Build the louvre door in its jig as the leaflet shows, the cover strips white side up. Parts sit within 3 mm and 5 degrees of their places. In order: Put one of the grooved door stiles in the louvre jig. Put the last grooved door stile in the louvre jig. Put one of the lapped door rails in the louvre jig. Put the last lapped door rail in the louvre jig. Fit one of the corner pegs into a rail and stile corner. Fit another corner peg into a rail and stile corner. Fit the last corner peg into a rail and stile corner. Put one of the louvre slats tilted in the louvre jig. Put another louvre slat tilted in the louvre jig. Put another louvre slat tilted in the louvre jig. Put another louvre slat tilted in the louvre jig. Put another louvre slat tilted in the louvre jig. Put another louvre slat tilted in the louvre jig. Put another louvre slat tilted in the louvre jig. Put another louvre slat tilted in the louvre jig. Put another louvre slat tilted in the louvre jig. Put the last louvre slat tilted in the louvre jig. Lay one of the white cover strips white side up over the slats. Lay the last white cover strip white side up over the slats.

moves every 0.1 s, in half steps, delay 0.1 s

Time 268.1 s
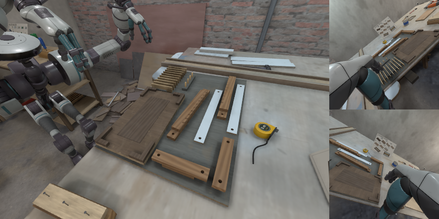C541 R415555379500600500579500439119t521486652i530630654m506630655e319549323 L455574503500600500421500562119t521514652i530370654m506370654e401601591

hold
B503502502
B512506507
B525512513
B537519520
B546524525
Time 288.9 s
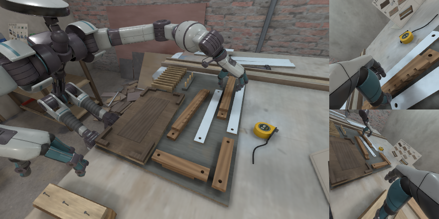C541 R424591298500600500600500508119t521486652i530630654m506630655e290569296 L578620421511597523410500543056t521480653i530404655m506403654e492570520

L500536500
L500530500
L500518500
Le499496502
hold
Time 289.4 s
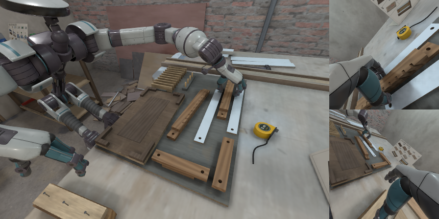C541 R424591298500600500600500508119t521486652i530630654m506630655e290569296 L578626421512597523410501543056t521480653i530404655m506403654e492573520

Lt500497500i500502500m500501500
Lt500494500i500505500m500505500
Lt500494500
Lt500495500i500505500m500505500
Lt500496500i500505500m500505500
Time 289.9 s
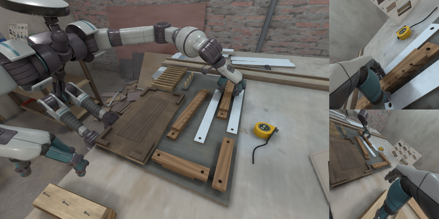C541 R424591297500600500600500508119t521486652i530630654m506630655e290569296 L578626421512597523410500543045t521474653i529409655m506408654e492572520

Lt500496500i500505500m500505500
Lt500496500i500505500m500505500
Lt500495500i500505500m500505500
Lt500499500i500501500m499500500
Lt501486497i500509498m500503499
Lt502472492i500518495m500508497
Lt504463487i500524492m501512496
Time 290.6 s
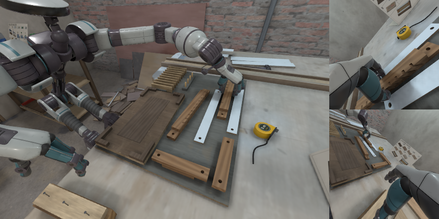C541 R424591297500600500600500508119t521486652i530630654m506630655e290569296 L578626421512597523410500543035t521470654i529414655m506414654e492572520

hold
Lt504463487i500526492m500513496
hold
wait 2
L496470495
L491442489
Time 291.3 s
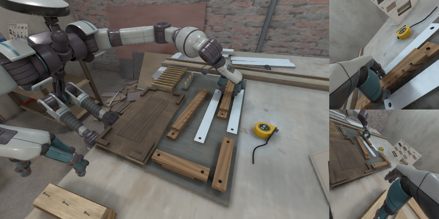C541 R424591298500600500600500508119t521486652i530630654m506630655e290569296 L578625420511597523410500543033t522469653i531415655m506414654e492572520

L478424483501510498500
L462432482500522500500e497470515
L454458486500530500500e496478528
L449484490500536500500
L447502493501538503500
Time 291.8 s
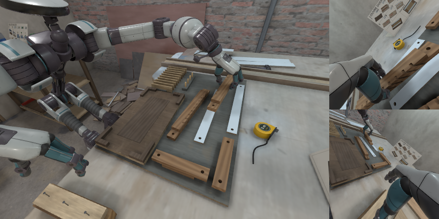C541 R424591297500600500600500508119t521486652i530630654m506630655e289569296 L568611416517596521421501561033t522469653i531415655m506414654e491566525

L447500493501538503500
L447498493499538502500
L445498492499538502500
L445500492499538502500e492502533
L446500490501538503500
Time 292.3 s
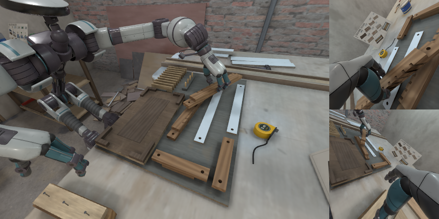C541 R424591298500600500600500508119t521486652i530630654m506630655e289569296 L554611413523596514447501585033t522469653i531415655m506414654e489568535

L447498493501538503500
L445498492498538503500
L447498493498538503500
L447500493501538503500
L448500492501538503500e497504512
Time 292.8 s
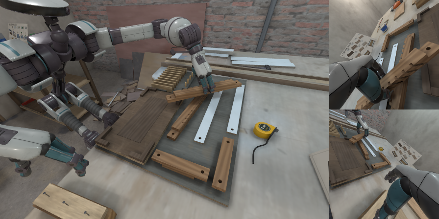C541 R424591298500600500600500508119t521486652i530630654m506630655e290569296 L538611410526596504484500599033t522469653i531415655m506414654e488571540

L448500492501538503500e498504506
L448500492501538503500e497508508
L446500490501538503500e499510502
L448500492499538502500e500512500
L448500492501540503500e501512498
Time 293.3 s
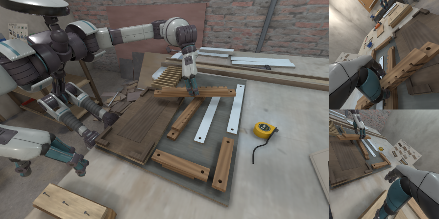C541 R424591298500600500600500508119t521486652i530630654m506630655e289569296 L525611408526596496516500599033t522469653i531415655m506414654e487572542

L447500493501538503500e502512494
L448498492501538503500e503512488
L448498492501538503500e503510488
L448502492501538503500m501514495e505512482
L448500492502538501500e505510482
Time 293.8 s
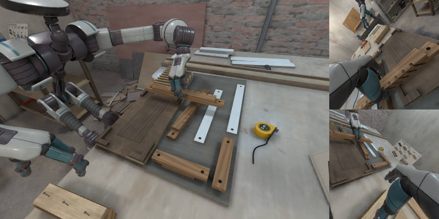C541 R424591297500600500600500508119t521486652i530630654m506630655e290569296 L511611405522597488550500587033t522469653i531415655m506414654e488575539

L448500492502538501500e507510476
L449498490501538503500e506510477
L449498490501538503500e506508473
L448500492502540501500e508506467
L446502490502540501500e508508467
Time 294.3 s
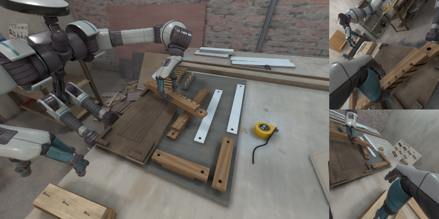C541 R424591298500600500600500508119t521486652i530630654m506630655e290569296 L497611402517597481577499564033t522469653i531415655m506414654e490578533

L449500490502538501500e507508464
L449498490502538501500e506506466
L449498490502538501500e507506461
L447498489502538501500e506506458
L449498490502538501500e506504458
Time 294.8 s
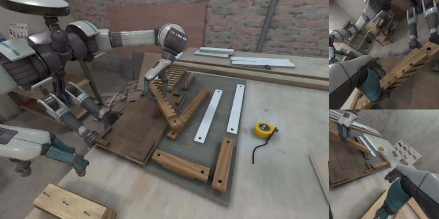C541 R424591298500600500600500508119t521486652i530630654m506630655e290569296 L482611400509597477595499532033t522469653i531415655m506414654e491580523

L449498490502538501500e506502456
L449500490502538501500e505504453
L449498490502538501500e503502452
L447498489502538501500e503502449
L447498489502538501500e502504451
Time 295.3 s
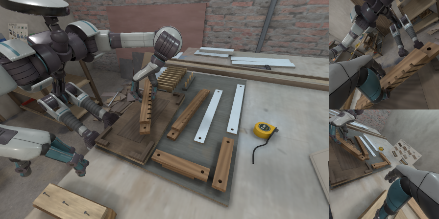C541 R424591297500600500600500508119t521486652i530630654m506630655e290569296 L468611397500597476600499497033t522469653i531415655m506414654e492580511

L449500490502538501500e501502448
L450498488502538501500e500500447
L450498488502536501500e499498444
L453500490502534501500e497500450
L466514494502524501500e497508464
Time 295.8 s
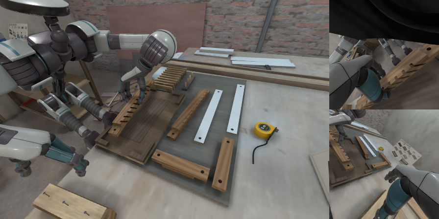C541 R424591297500600500600500508119t521486652i530630654m506630655e290569296 L454611394492597478593500463033t522469653i531415655m506414654e492581498

L479522496500514500500
L491518499500506500500
Lt505463487i498526491
L500500500
hold
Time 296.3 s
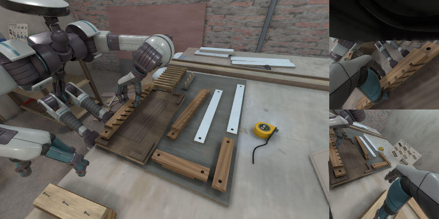C541 R424591298500600500600500508119t521486652i530630654m506630655e290569296 L452615393490597479590500457033t522469653i529415655m506415654e492583495

hold
hold
hold
L502512501500504500500
L500524500500506500500
L499524497500504500500
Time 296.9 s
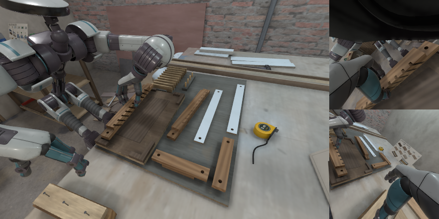C541 R424591298500600500600500508119t521486652i530630654m506630655e290569296 L452617393490597479589500455033t523469653i529415655m506415654e492585495

L498514496498502499500
L498510499497500501500
L499508502496500502500
L498506503
L495504504497500501500t502463487i500525492
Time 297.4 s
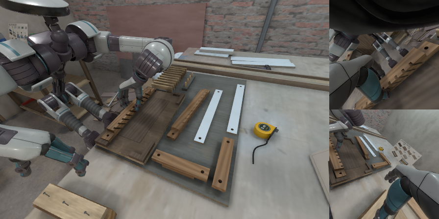C541 R424591298500600500600500508119t521486652i530630654m506630655e290569296 L451621393489597477589500454033t523469653i529415655m506415654e492588495

L496504502e501498506
L499506502e501496503
L500504500
hold
hold
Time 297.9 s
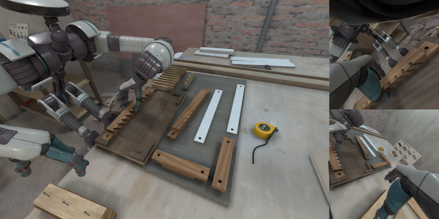C541 R424591298500600500600500508119t521486652i530630654m506630655e290569296 L451622393489597476589499454034t522470653i529415655m506415654e492587496

L500502500t501481495i500513497m500506498
Lt501500500i500501500m500501500
Lt500501500i500499500m500499500
hold
Lt500499500i500499500m500499500
Lt500500499i500499500m500499500
Lt500504500i500495500m500495500
Lt499509500i500491500m500490500
Lt499509500i501492500
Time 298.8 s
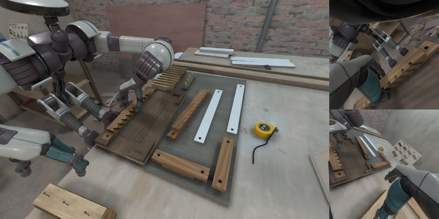C541 R424591297500600500600500508119t521486652i530630654m506630655e290569296 L451622393489597476589499454047t522475653i529408655m506408654e492588496

Lt499505500i501497500m500496500
Lt500501500
Lt500499500m500501500
L502484504
L504456508
L525446509t500501500i500499500m500499500
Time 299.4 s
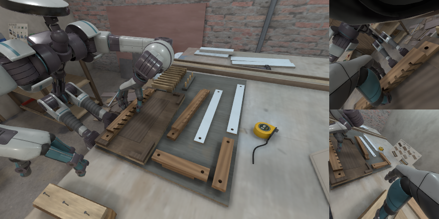C541 R424591297500600500600500508119t521486652i530630654m506630655e290569296 L451618394489596476589499454054t521479653i530405655m506405654e492586497

L557456509500502500500e504470505
L586476505502504501500e502476504
L603494497502504501500e501480491
L608508493501504498500e502464487
L608512493501506498500e501460488
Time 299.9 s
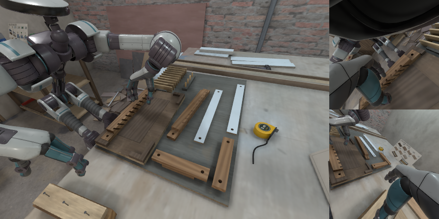C541 R424591298500600500600500508119t521486652i530630654m506630655e290569296 L471612395487596477588500452056t521480653i530404655m506404655e492579497

L607508495e501450481
L609510496499504497500e498444477
L610508494501504496500e495448468
L611508492501504496500e493466452
L608510493501504498500e490466443
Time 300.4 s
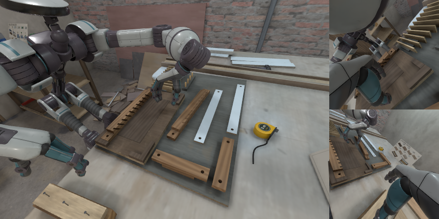C541 R424591298500600500600500508119t521486652i530630654m506630655e290569296 L500614394486596478585501448056t521480653i530404655m506404655e492568488

L605510494501504498500e487468433
L591508494501504496500e483472438
L568508495e483464446
L543504497501502496500e486466459
L518498498
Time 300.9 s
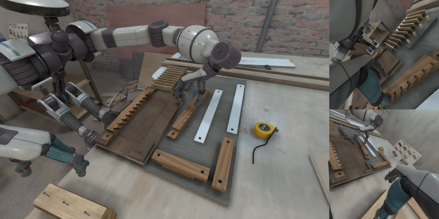C541 R424591297500600500600500508119t521486652i530630654m506630655e290569296 L524616393484596478584501445056t521480653i530404655m506404655e488560473

hold
hold
hold
hold
L500522500499500497500
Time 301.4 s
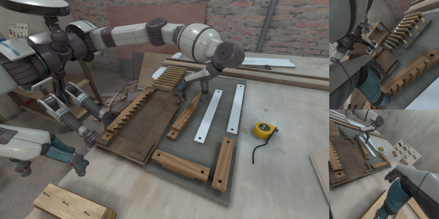C541 R424591298500600500600500508119t521486652i530630654m506630655e290569296 L525616393486597478583500445056t521480653i530404655m506404655e488559472

L502544501499498497500
L502552501
L502542501e502514501
L500524500
hold
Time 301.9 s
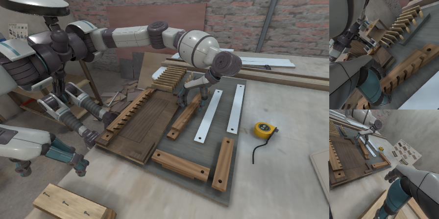C541 R424591298500600500600500508119t521486652i530630654m506630655e290569296 L525626393487597478584499446056t521480653i530404655m506404655e488563473

hold
Lt500498500i500503500m500502500
Lt500495500i500506500m500505500
Lt500495500m500505500
Lt500495500i500506500m500505500
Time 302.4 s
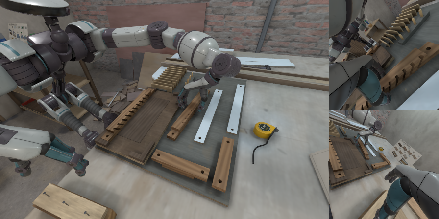C541 R424591298500600500600500508119t521486652i530630654m506630655e290569296 L525627393487597478584499446049t521477653i530408655m506407655e488563473

Lt500496500i500506500m500505500
Lt500496500i500506500m500505500
Lt500496500i500503500m500505500
Lt500496500i500501500m500505500
Lt500499500i500503499m500501500
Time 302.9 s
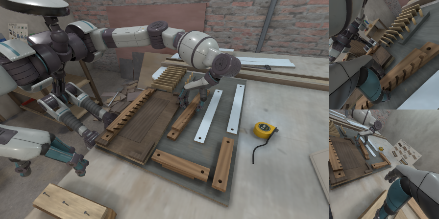C541 R424591298500600500600500508119t521486652i530630654m506630655e290569296 L525626393487597478584499446037t522472654i530414655m506414655e488563473

Lt501487497i500512497m500504498
Lt502473492i500520494m500508496
Lt503463488i499525492m500512496
Li499525492
Lt504464488i499526492m501512496
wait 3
L504470505
L506438509501498498500
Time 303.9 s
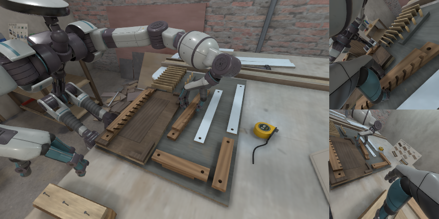C541 R424591297500600500600500508119t521486652i530630654m506630655e290569296 L525626393487597478584499446034t521470653i529416655m506415654e488563473

L506414513501492498500e498458521
L498414513500482500500e502454526
L491440506499472502500
L485476497499466502500
L484498494499462502500
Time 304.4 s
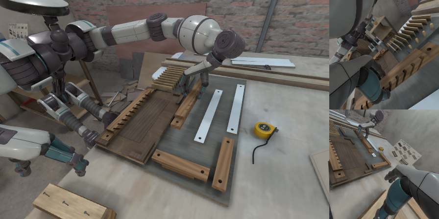C541 R423591298500600500600500508119t521486652i530630654m506630655e289569296 L525608395491597477592499460034t521470653i529416655m506415654e489554482

L483498493497462501500e509494554
L480496494497462501500e509492552
L480496494497462501500e507494550
L480498494497460501500e505496557
L481500492499460502500e503496553
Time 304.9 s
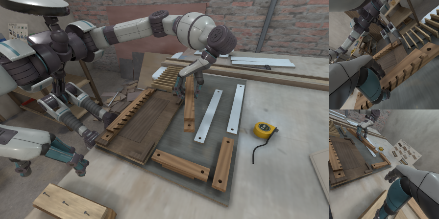C541 R424591297500600500600500508119t521486652i530630654m506630655e289569296 L520608393501597474600498494033t521470653i529416655m506415654e491553496

L483500493499462502500e502498552
L481498492497462501500e501490549
L480496494497462501500
L480498494497462501500
L481498492497462501500
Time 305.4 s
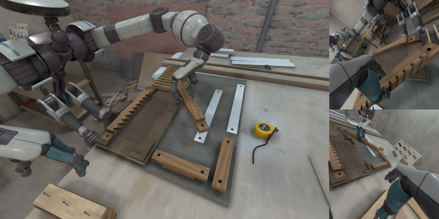C541 R424591297500600500600500508119t521486652i530630654m506630655e290569296 L516608391510597476595498531033t521470653i529416655m506415654e491550508

L481498492497462501500e495484543
L481498492497462501500e492476540
L479498491497462501500e492476538
L479500491497462501500e492480533
L482498491498462499500e490472529
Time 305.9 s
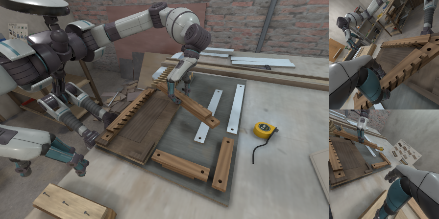C541 R424591298500600500600500508119t521486652i530630654m506630655e289569296 L511608389517596480578499562033t521470653i529416655m506415654e489545517

L483498493498462499500e489466524
L479496491498462499500e486458522
L479498491498462499500e484452513
L482500491498462499500e485458512
L482498491498462499500e490474508
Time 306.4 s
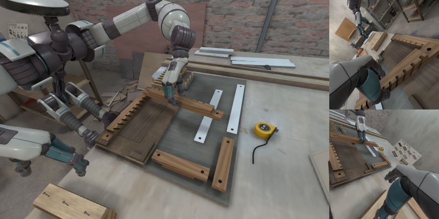C541 R424591297500600500600500508119t521486652i530630654m506630655e290569296 L506608386524596488548499588034t521470653i529416655m506415654e486533521

L481498489498462499500e492480504
L482498491498462499500e493480500
L482496491498462499500e495486497
L481498489498462499500e498494492
L481498489499462497500e502502489
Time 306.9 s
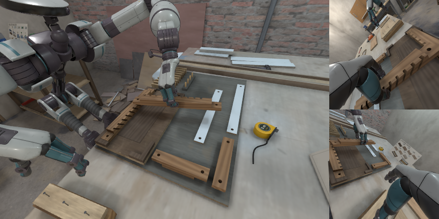C541 R424591298500600500600500508119t521486652i530630654m506630655e290569296 L502608384527596496517500599034t521470653i529416655m506415654e484530521

L482498491499462497500e506512487
L482498491498462499500e505508482
L483498489500462500500e503502473
L483496489501462498500e506508470
L482500491501462498500e506508470
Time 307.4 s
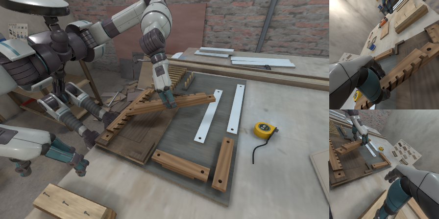C541 R424591298500600500600500508119t521486652i530630654m506630655e290569296 L497607382527596506481500598034t521470653i529416655m506415654e486532515

L482498491498462499500e500494464
L482498491499462497500e496482456
L483496489501462498500e493478450
L483498489503462499500e492480447
L483500489501462498500e492482447
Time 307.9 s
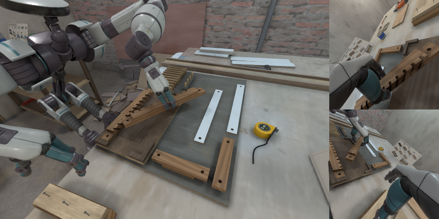C541 R424591298500600500600500508119t521486652i530630654m506630655e290569296 L493607380524596514448500585034t521470653i529416655m506415654e485529504

L482498491501462498500e491482446
L482498491501462498500e489482445
L484498492501462498500e486480442
L484500492501462498500e486484442
L484506492503462499500e487490443
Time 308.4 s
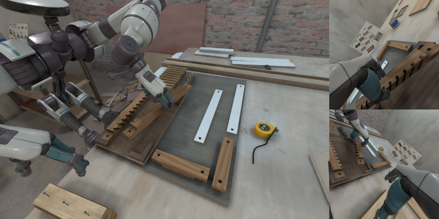C541 R424591297500600500600500508119t521486652i530630654m506630655e290569296 L489607377518596522421501562034t521470653i529416655m506415654e482524490

L486516493502466501500e491502446
L490530493500478500500e496510459
L495542497501490498500e502518472
L500528500e501512484
Le501504496
